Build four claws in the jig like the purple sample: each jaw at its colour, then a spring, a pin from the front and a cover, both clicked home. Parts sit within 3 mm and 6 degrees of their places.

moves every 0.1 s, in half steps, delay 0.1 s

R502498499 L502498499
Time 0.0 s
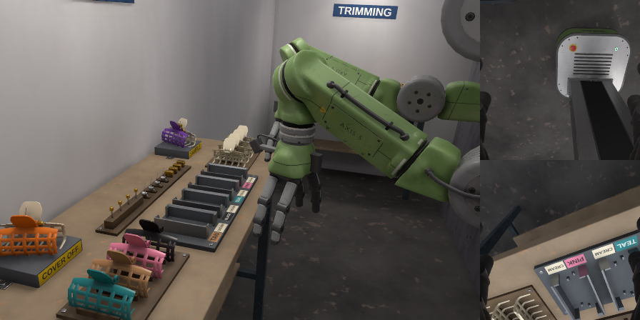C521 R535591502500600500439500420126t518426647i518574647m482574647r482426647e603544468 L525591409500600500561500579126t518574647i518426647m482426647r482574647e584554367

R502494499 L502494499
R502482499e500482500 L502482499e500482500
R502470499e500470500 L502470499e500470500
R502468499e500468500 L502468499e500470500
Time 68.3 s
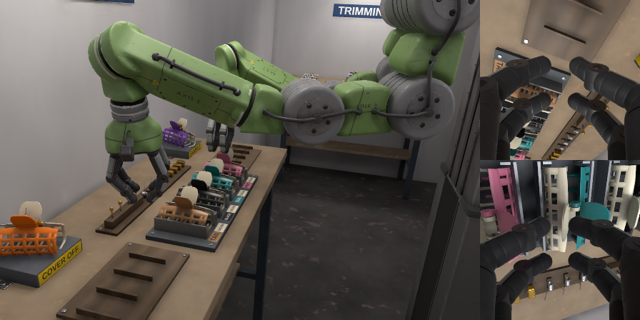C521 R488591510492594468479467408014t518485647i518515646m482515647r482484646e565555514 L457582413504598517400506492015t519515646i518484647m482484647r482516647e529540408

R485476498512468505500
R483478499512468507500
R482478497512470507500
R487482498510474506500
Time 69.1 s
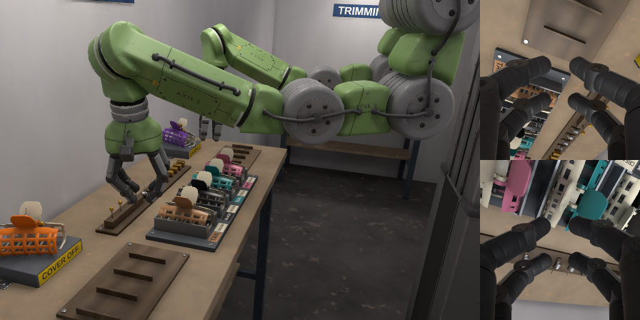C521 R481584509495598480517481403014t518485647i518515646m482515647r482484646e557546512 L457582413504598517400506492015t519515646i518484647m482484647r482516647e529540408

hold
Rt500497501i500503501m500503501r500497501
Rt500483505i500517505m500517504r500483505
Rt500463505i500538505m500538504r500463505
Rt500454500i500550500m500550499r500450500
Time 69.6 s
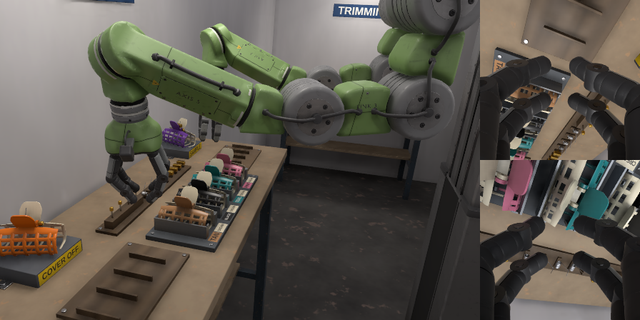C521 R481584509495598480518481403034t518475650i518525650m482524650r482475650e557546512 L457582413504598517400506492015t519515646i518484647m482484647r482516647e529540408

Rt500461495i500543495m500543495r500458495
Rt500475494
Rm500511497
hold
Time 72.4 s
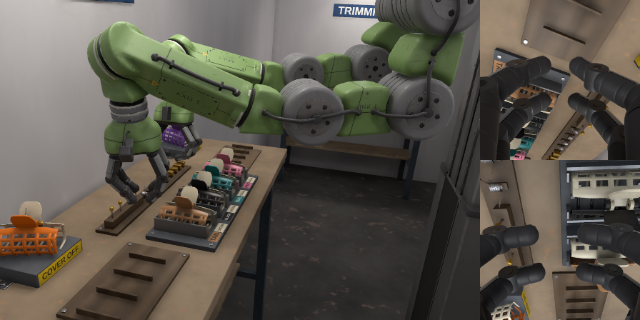C521 R460591478497599487596499473028t518477630i518521630m482521630r482479630e539537497 L457582413504598517400506492015t519515646i518484647m482484647r482516647e529540408

Rt500503499i500495498m500495498r500504498
Rt500500501i500503501m500503501r500496501
Ri500503501r500497501 B503500500
B513499501
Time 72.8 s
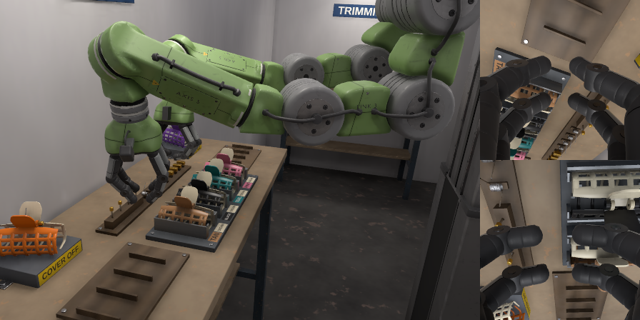C521 R460591478497599487596500473022t518480630i518518629m482518629r482481629e539537497 L457582413504598517400506492015t519515646i518484647m482484647r482516647e529540408

B525499503
B534499504
B537499505
B533499504
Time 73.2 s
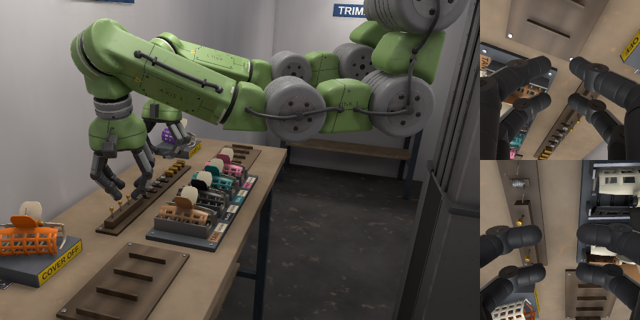C521 R450590480496599487597500474026t518479630i518521630m482521630r482479630e530537499 L447582415504598518401505491015t519515646i518484647m482484647r482516647e520540410

R502498501500498500500 B524499503
B511499501
hold
R520490497
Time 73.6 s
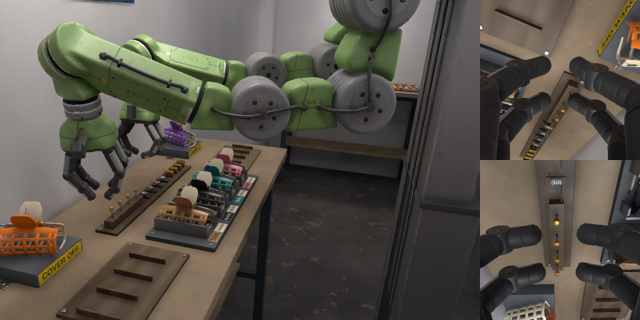C521 R439591482498599486597499475026t518479630i518521630m482521630r482479630e520537502 L437583417505598517401506491015t519515646i518484647m482484647r482516647e511540413

hold
hold
hold
L493504504
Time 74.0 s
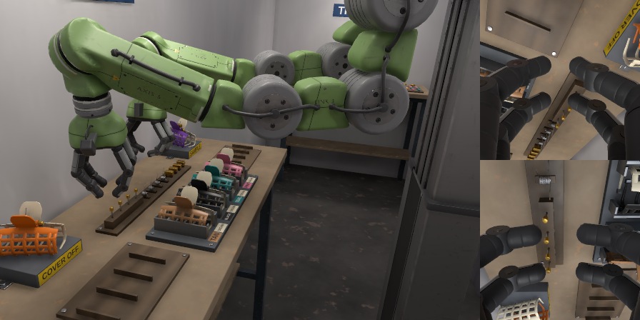C521 R443590481497599487597500475026t518479630i518521630m482521630r482479630e520537502 L440582417504598518401505491015t519515646i518484647m482484647r482516647e512540412

hold
hold
hold
R502512506493502504500
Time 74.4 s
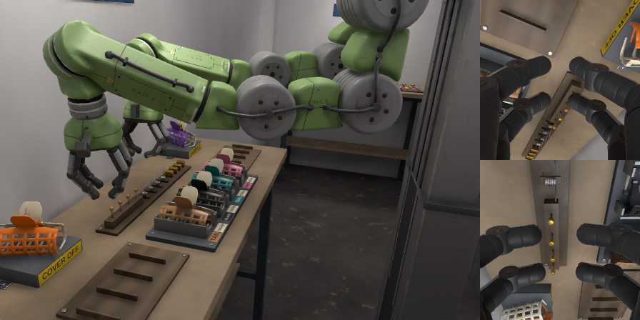C521 R441591482497599487597500475026t518479630i518521630m482521630r482479630e520537502 L439582417504598517401506491015t519515646i518484647m482484647r482516647e511540413

R491532513486504504500
R489546513486504504500
R492550510
R500552506497500503500
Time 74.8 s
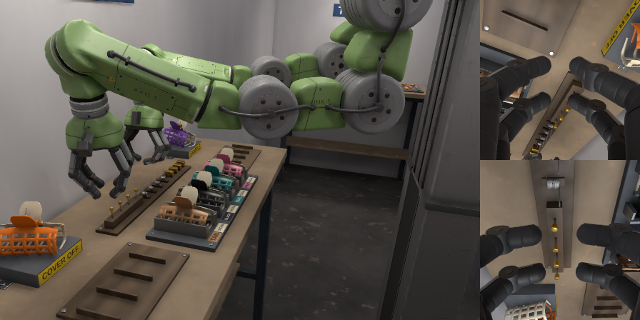C521 R440598483495598479596500473026t518479630i518521630m482521630r482479630e520541504 L439582417504598517401506491015t519515646i518484647m482484647r482516647e511540412

R502548501
R504540501
R502530501
R502516501
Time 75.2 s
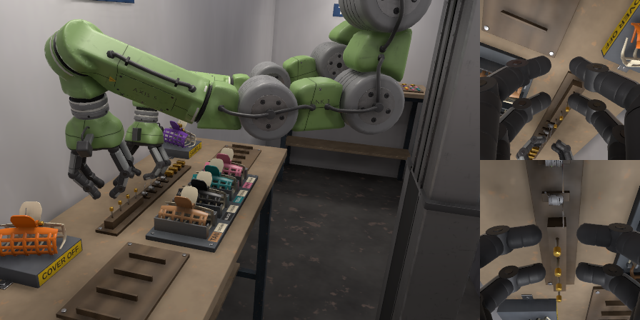C521 R439608483494597478596500474026t518479630i518521630m482521630r482479630e520544505 L439582417504598517401506491015t519515646i518484647m482484647r482516647e512540412

R502504501
hold
hold
hold
hold
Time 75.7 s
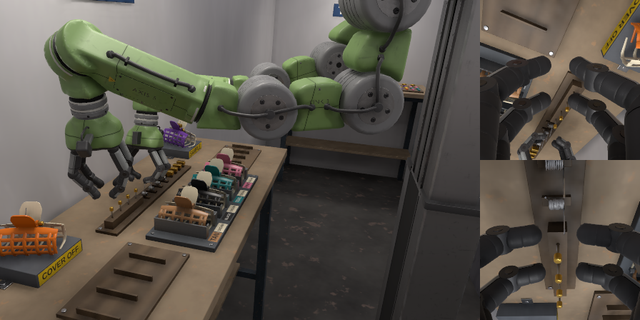C521 R439610483494597478596500474026t518479630i518521630m482521630r482479630e520545505 L439582417504598517401506491015t519515646i518484647m482484647r482516647e511540412

R502510501 L502498501
R499524502
R499528504499500498500
R499526504
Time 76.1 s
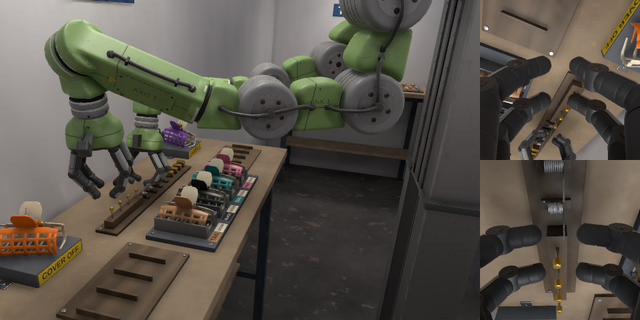C521 R439612483494597479596500474026t518479630i518521630m482521630r482479630e520545505 L439582417504598517401506491015t519515646i518484647m482484647r482516647e511540412

R499522502
R501518502
R502514501
R504514501
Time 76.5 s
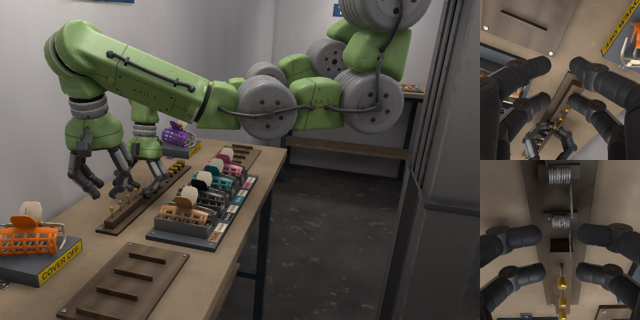C521 R438617484495597478596499474026t518479630i518521630m482521630r482479630e518545505 L439582417504598517401506491015t519515646i518484647m482484647r482516647e511540412

R502508501
hold
hold
hold
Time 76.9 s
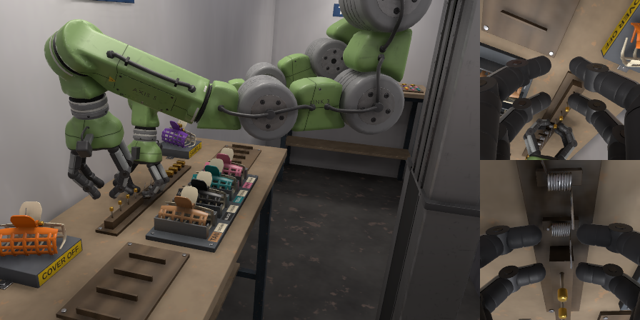C521 R438620484495597478596499474026t518479630i518521630m482521630r482479630e518545505 L439582417504598517401506491015t519515646i518484647m482484647r482516647e511540412

hold
Rt500504500i500497500m500498500r500502500
Rt500506500i500495500m500496500r500505500
R504498501
Rt500503500i500495500m500496500r500505500
Rt500502500i500495500m500496500r500505500
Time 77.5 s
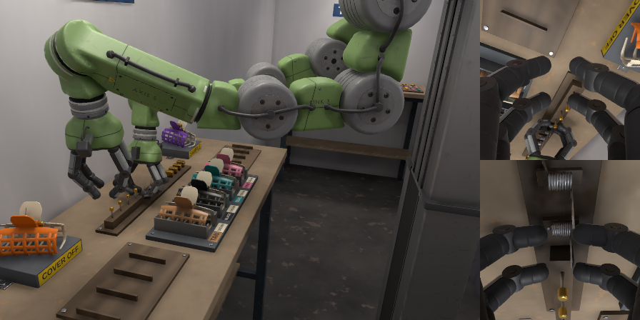C521 R438620484494597478596500474017t518484630i518517631m482518630r482483630e518545505 L439582417504598517401506491015t519515646i518484647m482484647r482516647e511540412

Rt500502500i500495500m500496500r500505500
Rt500498500i500499500m500496501r500505500
Ri500501500m500496501
Rt500500499i500499499m500500501r500501500
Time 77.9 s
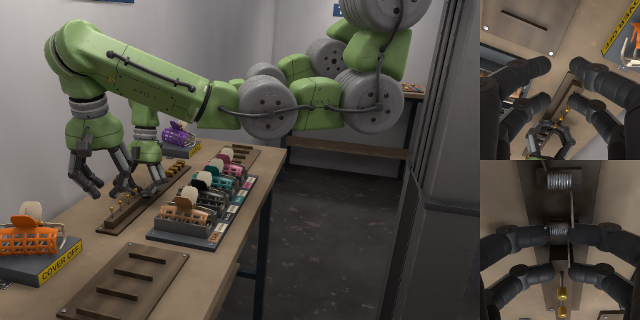C521 R438619484494597478596500474012t518485631i518514631m482514630r482488630e518545505 L439582417504598517401506491015t519515646i518484647m482484647r482516647e511540412

Rt500504499i500495498m500498498r500502498
R502496501t500506498i500492497m500495497r500505497
R502486501t500504499i500494498m500497498r500503498
R504474501m500498499r500503499
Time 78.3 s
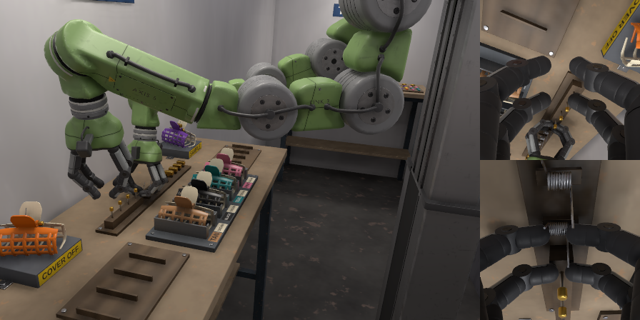C521 R438619484494597478596500474011t518486630i518513630m482511629r482491629e518545505 L439582417504598517401506491015t519515646i518484647m482484647r482516647e511540412

R504450501i500494497r500501500
R504430501
R511412493t500504498m500499500
R521406478t500505497i500493496m500498499r500501499
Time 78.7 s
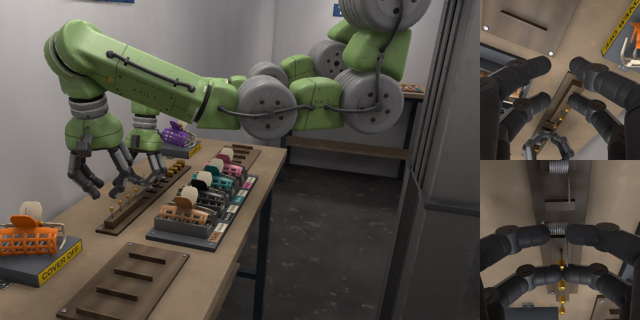C521 R438610484494597478596500473011t518485631i518512631m482509629r482494628e519544505 L439582417504598517401506491015t519515646i518484647m482484647r482516647e511540412

R541424454504500499500m500497499r500502499
R561452432506500498500t500506496i500492495m500497498r500503498
R571478419505498497500i500491495m500497498
R575492416505498497500
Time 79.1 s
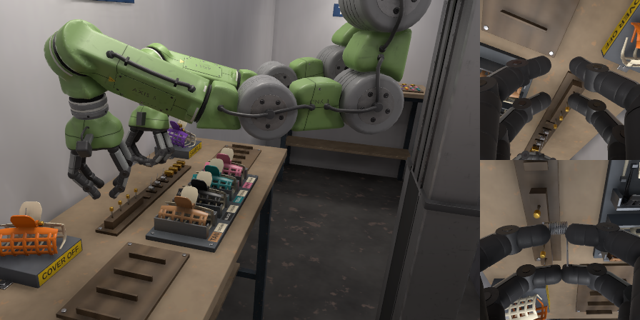C521 R446595475494598481596501473011t518486631i518512631m482508628r482494628e525544501 L439582417504598517401506491015t519515646i518484647m482484647r482516647e511540412

R575500416507500496500
R573502416506500498500
R571500419506500498500
R565504427505500497500
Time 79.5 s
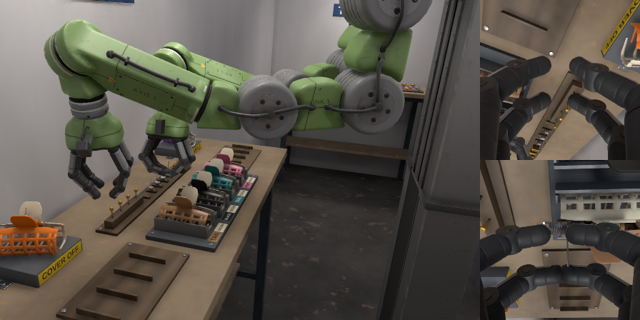C521 R461594456495599485596501474011t518486631i518512631m482507628r482494627e535548493 L439582417504598517401506491015t519515646i518484647m482484647r482516647e511540412

R545516451
R526530474
R511522493
hold
